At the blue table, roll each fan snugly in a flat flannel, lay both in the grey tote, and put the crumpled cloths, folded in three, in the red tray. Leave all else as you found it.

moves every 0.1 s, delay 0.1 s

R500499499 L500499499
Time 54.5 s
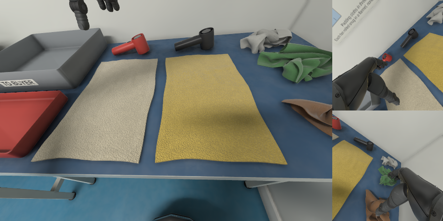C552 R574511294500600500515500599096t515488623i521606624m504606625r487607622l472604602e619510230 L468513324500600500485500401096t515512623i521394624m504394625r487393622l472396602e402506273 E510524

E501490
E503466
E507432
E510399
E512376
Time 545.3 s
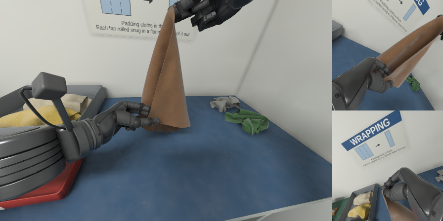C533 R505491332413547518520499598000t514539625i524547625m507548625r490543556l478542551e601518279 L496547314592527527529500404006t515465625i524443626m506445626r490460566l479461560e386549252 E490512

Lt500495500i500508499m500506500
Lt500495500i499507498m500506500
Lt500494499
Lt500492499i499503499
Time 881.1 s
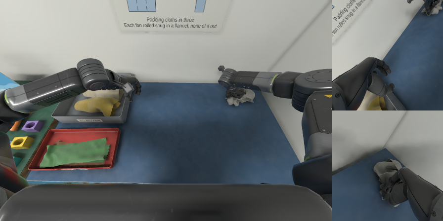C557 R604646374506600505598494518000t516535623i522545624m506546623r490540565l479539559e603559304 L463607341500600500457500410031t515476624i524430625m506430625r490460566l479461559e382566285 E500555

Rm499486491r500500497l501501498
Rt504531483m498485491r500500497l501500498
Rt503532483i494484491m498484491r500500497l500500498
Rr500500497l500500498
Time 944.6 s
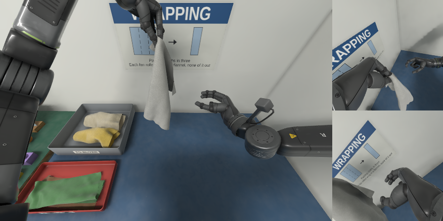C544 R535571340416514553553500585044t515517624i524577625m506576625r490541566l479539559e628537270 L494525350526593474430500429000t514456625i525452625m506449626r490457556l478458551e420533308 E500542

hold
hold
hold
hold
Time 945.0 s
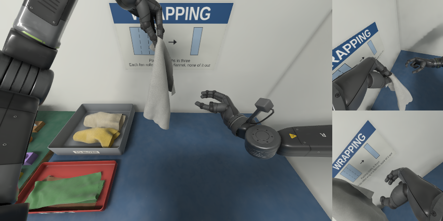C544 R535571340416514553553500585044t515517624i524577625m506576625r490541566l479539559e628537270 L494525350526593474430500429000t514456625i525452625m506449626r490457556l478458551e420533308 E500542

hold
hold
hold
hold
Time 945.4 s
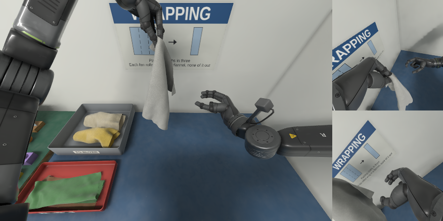C544 R535571340416514553553500585044t515517624i524577625m506576625r490541566l479539559e628537270 L494525350526593474430500429000t514456625i525452625m506449626r490457556l478458551e420533308 E500542

hold
hold
hold
hold
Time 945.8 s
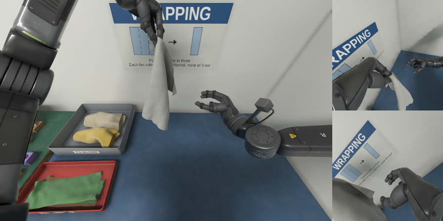C544 R535571340416514553553500585044t515517624i524577625m506576625r490541566l479539559e628537270 L494525350526593474430500429000t514456625i525452625m506449626r490457556l478458551e420533308 E500542

hold
hold
hold
hold
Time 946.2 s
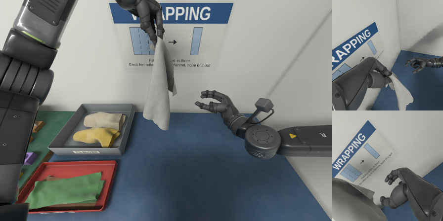C544 R535571340416514553553500585044t515517624i524577625m506576625r490541566l479539559e628537270 L494525350526593474430500429000t514456625i525452625m506449626r490457556l478458551e420533308 E500542

hold
R497499499500501501500
R494499499500503501500
R489499500501505501500
R487499501501507501500
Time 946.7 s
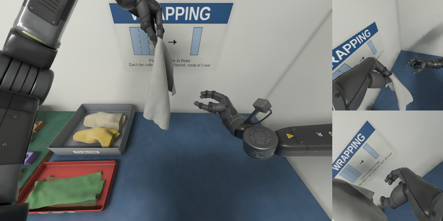C544 R534571340417513555555500583044t515517624i524577625m506576625r490541566l479539559e627536272 L494525350526593474430500429000t514456625i525452625m506449626r490457556l478458551e420533308 E500542

R486500501501507501500
R486499501501507501500
R486499501501507501500
R486499502501507501500
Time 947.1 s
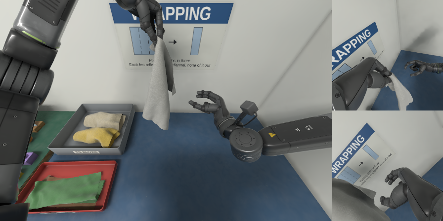C544 R529571341423511562563500578044t515517624i524577625m506576625r490541566l479539559e620535283 L494525350526593474430500429000t514456625i525452625m506449626r490457556l478458551e421533308 E500542

R487499502501506501500
R488499503501506501500 L499499499499500499500
R488499503501505501500
R488499503501505501500
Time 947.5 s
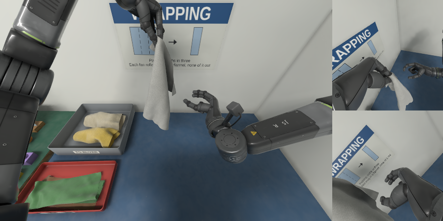C544 R525571343428510569569500572044t515517624i524577625m506576625r490541566l479539559e611535292 L494525350527593474430500429000t514456625i525452625m506449626r490457556l478458551e421533308 E500542

R488499503500504501500
R488499504500504500500
R489499504500503500500
R489499504500503500500
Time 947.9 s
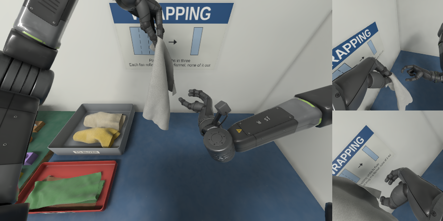C544 R521571345432509572573500569044t515517624i524577625m506576625r490541566l479539559e603535299 L494525350527593473430500429000t514456625i525452625m506449626r490457556l478458551e421533308 E500542

R489499504500503500500
R489499505500503500500
R489499506
R490499507500502500500
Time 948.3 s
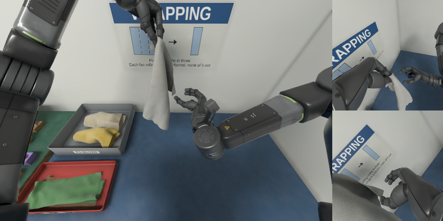C544 R517571347435509575575501566044t515517624i524577625m506576625r490541566l479539559e597536303 L494525350527593473430500429000t514456625i525452625m506449626r490457556l478458551e421533308 E500542

R490499507
R490499508500502500500
R492499508500502500500
R493499508
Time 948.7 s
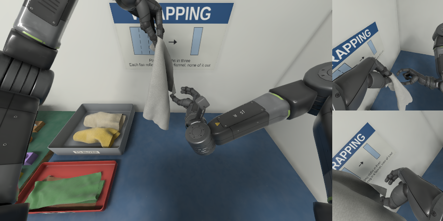C544 R513571350436509577577501564044t515517624i524577625m506576625r490541566l479539559e592536305 L494525350527593473430500429000t514456625i525452625m506449626r490457556l478458551e421533308 E500542

R494499509501502500500
R495499509
R496499509500502500500
R497499509500502500500
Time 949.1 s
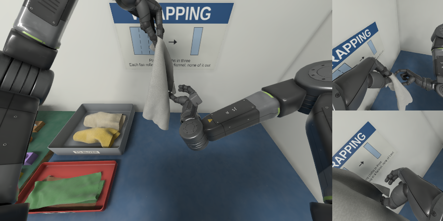C544 R511571354438508578578500562044t515517624i524577625m506576625r490541566l479539559e589537307 L494525350527593473430500429000t514456625i525452625m506449626r490457556l478458551e421533308 E500542

R497499510500502500500
R497499511500502500500
R498499509
R499499506500501500500
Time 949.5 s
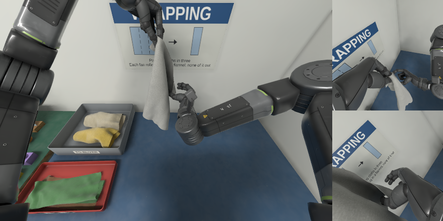C544 R510571359440508580580500560044t515517624i524577625m506576625r490541566l479539559e587537308 L494525350527593473430500429000t514456625i525452625m506449626r490457556l478458551e421533308 E500542

hold
hold
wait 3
R501499499500501500500
R502499499500503500500
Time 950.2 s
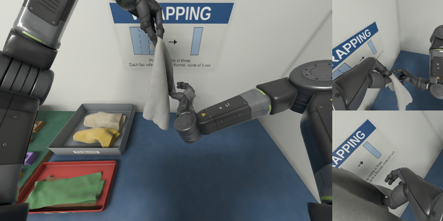C544 R510571360440509580580500560044t515517624i524577625m506576625r490541566l479539559e586537308 L494525350527593473430500429000t514456625i525452625m506449626r490457556l478458551e421533308 E500542

R503499498500504500500
R504499498500505500500
R505498498500505499500
R505499498500506499500
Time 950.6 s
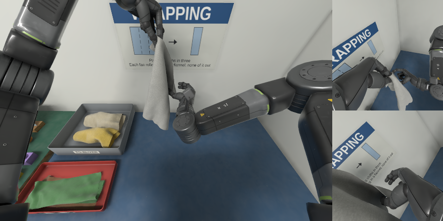C544 R511571360444509583583501556044t515517624i524577625m506576625r490541566l479539559e585538309 L494525350527593473430500429000t514456625i525452625m506449626r490457556l478458551e421533308 E500542

R505499497500506500500e492496502
R504499497500506500500e490493502
R504498498501506500500e488493502
R504499498500506500500e490496502
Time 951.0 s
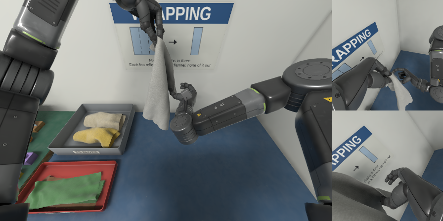C544 R513571359451509587587500549044t515517624i524577625m506576625r490541566l479539559e582536309 L494525350527593473430500429000t514456625i525452625m506449626r490457556l478458551e421533308 E500542

R504498498500505500500e492495501
R503499498500504500500e494497501
Re498501501
R501499499
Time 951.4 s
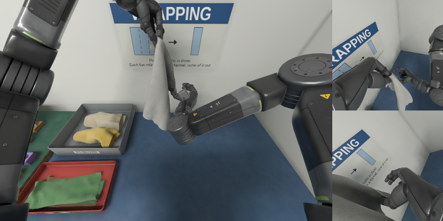C544 R515571359457509590590500544044t515517624i524577625m506576625r490541566l479539559e579534310 L494525350527592473430500429000t514456625i525452625m506449626r490457556l478458551e421533308 E500542

hold
hold
hold
hold
hold
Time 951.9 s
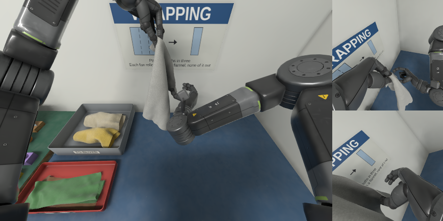C544 R515571359457509590590500543044t515517624i524577625m506576625r490541566l479539559e579535310 L494525350527593473430500429000t514456625i525452625m506449626r490457556l478458551e421533308 E500542

Rt500505500i500496500m500495500
R499499498
R498499498t500505500i500496500m500495500
R497499497t500504500i500496500m500495500
R498498497i500496500m500495500e496496500
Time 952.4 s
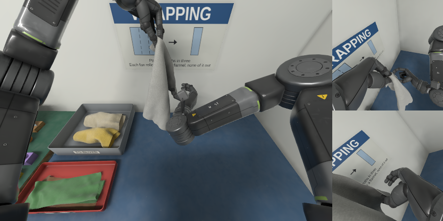C544 R514571359457509590590500543035t515522624i524572625m506571625r490541566l479539559e579535310 L494525350527593473430500429000t514456625i525452625m506449626r490457556l478458551e421533308 E500542

R498498497t500503500i500496500m500495500e495494500
R497498497t500503500i500496500m500495500e493492500
R497499497t500503500i500496500m500495500e494492500
R497499497t500503500i500496500m500495500e494494500
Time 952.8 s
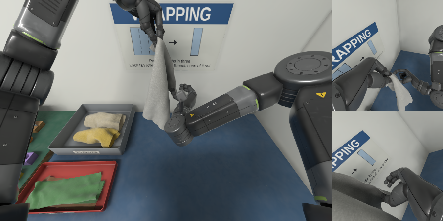C544 R513571358457509590590500543025t515526624i524567625m506565625r490541566l479539559e577534310 L494525350527593473430500429000t514456625i525452625m506449626r490457556l478458551e421533308 E500542

R498499497t500504500i500496500m500495500e496497500
R498498497i500496500m500495500
R498499497t500504500i500496500m500495500
R497499497500499500500t500504500i500496500m500495500
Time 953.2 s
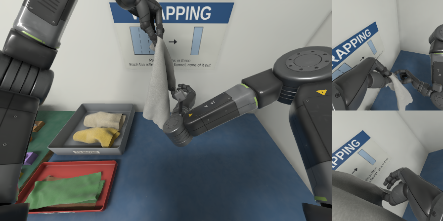C544 R512571358457509590590500543016t515529624i524562625m506558626r490541566l479539559e575532310 L494524350527592473430500429000t514456625i525452625m506449626r490457556l478458551e421533308 E500542

R497499497t500504500i500496500m500495500
R497499497t500504500i500496500m500494499
R498499497t500504500i500496500m500494499
R498499497t500504500i500496500m500495500
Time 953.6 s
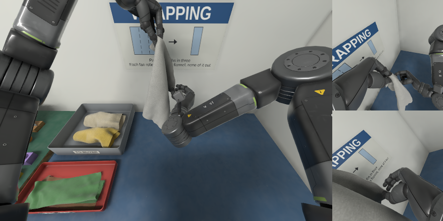C544 R511571357457509590590500544005t515534624i524557625m506552625r490541566l479539559e574532310 L494524350527593473430500429000t514456625i525452625m506449626r490457556l478458551e421533308 E500542

Rt500504500i500496500m500496500
Rt500505500i500495500
Rt500506500i500495500
Rt500507499i500494499
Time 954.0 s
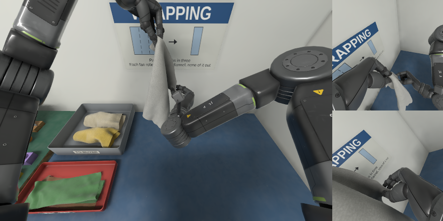C544 R511571356457509590590500544001t515536625i524553626m507549626r490541566l479539559e573532310 L494524350527592473430500429000t514456625i525452625m506449626r490457556l478458551e421533308 E500542

Rt499503499i499494499
Rt501519493i497492497m499490495r500500499l500501499
Rt503533486i495487494m497483491r500500497l501501498
Rt505544476i494482490m496479486l501500497
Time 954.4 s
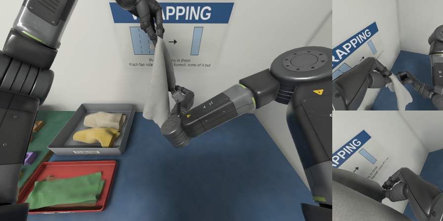C544 R511571356457509590590500544000t516535626i523550625m508550627r490541566l479539559e573532310 L494524350527592473430500429000t514456625i525452625m506449626r490457556l478458551e421533308 E500542

Rr500500497l501500497
Rt505543477r500500497
Rm496478486r500500497l500500498
Rr500500497l500500498
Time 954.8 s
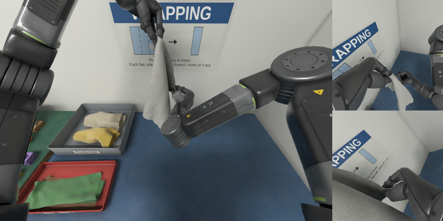C544 R511571356457509590590500544000t515536625i524549625m507550627r490540562l479539555e573532310 L494524350527592473430500429000t514456625i525452625m506449626r490457556l478458551e421533308 E500542

Rl500501498
Rr500501497l500501498
Rl500501498
R501499499r500501498
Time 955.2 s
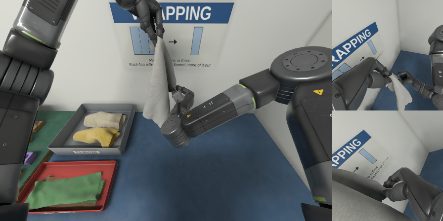C544 R511571356457509590590500544000t515536625i524548625m507550627r490541558l479540553e573532310 L494524350527592473430500429000t514456625i525452625m506449626r490457556l478458551e421533308 E500542

Rr500501498l500501499
Rl500501499
Rr499501499
Rr499501499
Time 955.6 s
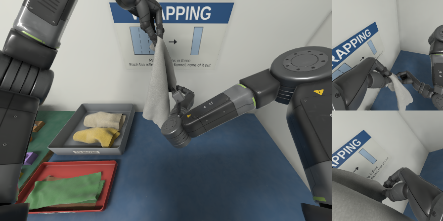C544 R511571357457509590590500544000t515536625i524548625m507550627r490542556l478541551e574532310 L494524350527592473430500429000t514456625i525452625m506449626r490457556l478458551e421533308 E500542

hold
hold
hold
hold
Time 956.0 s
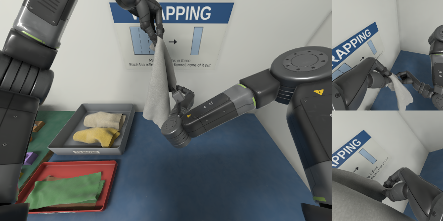C544 R511571357457509590590500544000t515536625i524548625m507550627r490543556l478542551e574532310 L494524350527592473430500429000t514456625i525452625m506449626r490457556l478458551e421533308 E500542

hold
hold
hold
hold
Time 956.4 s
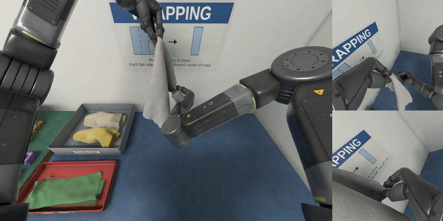C544 R511571357457509590590500544000t515536625i524548625m507550627r490543556l478542551e574532310 L494524350527592473430500429000t514456625i525452625m506449626r490457556l478458551e421533308 E500542

hold
hold
hold
hold
